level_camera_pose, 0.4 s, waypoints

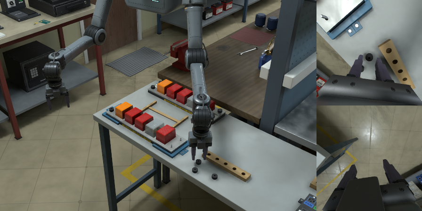R -521 1091 1610, 0 100 0, -97 0 -26, 80. L 165 1112 1240, 0 100 0, 100 0 4, 38. Base. Camera 1154, -1 56 83, 100 1 0
R370773653500600500403500474080 L541778560500600500600500504038 B500500500

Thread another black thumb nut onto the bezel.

L541785560500600500600500504039
